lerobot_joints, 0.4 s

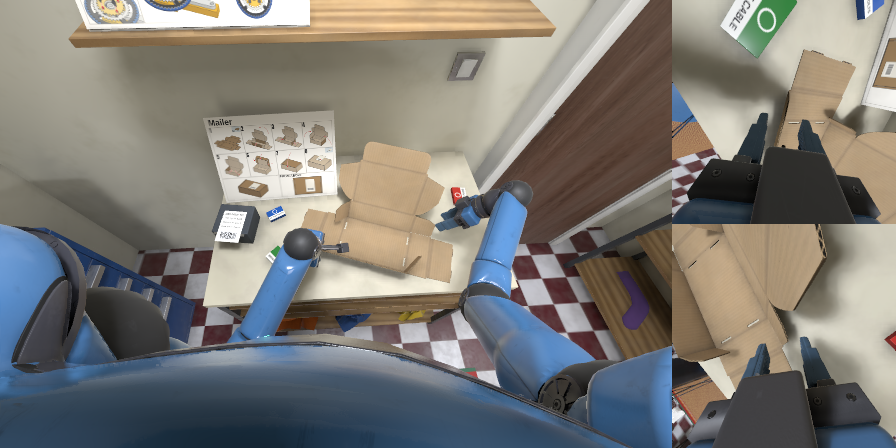R joints 20 26 72 31 -103 -76, 580 -274 86, 8 50 -86, 88 -44 -17, 45. L joints -21 -12 124 -5 -91 105, 418 118 92, 37 -5 -93, 93 -7 37, 45. Torso joints 744. Base. Head 8 60. Camera 103 22 825, 49 6 -87, 14 -99 1
{"right_j1.pos": 20.4, "right_j2.pos": 25.7, "right_j3.pos": 72.4, "right_j4.pos": 31.0, "right_j5.pos": -102.8, "right_j6.pos": -75.7, "right_grip.pos": 48, "left_j1.pos": -20.9, "left_j2.pos": -12.0, "left_j3.pos": 123.9, "left_j4.pos": -5.4, "left_j5.pos": -90.8, "left_j6.pos": 105.0, "left_grip.pos": 48, "t1.pos": 744.3, "forward.pos": 0.0, "left.pos": 0.0, "turn_left.pos": 0.0, "pan.pos": 7.9, "tilt.pos": 60.0}

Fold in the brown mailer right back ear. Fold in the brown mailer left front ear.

{"right_j1.pos": 19.1, "right_j2.pos": 24.0, "right_j3.pos": 71.3, "right_j4.pos": 30.8, "right_j5.pos": -98.4, "right_j6.pos": -76.7, "right_grip.pos": 48, "left_j1.pos": -20.5, "left_j2.pos": -11.1, "left_j3.pos": 119.0, "left_j4.pos": -5.3, "left_j5.pos": -86.8, "left_j6.pos": 104.8, "left_grip.pos": 48, "t1.pos": 744.3, "forward.pos": 0.1, "left.pos": 0.0, "turn_left.pos": 0.0, "pan.pos": 7.8, "tilt.pos": 60.1}
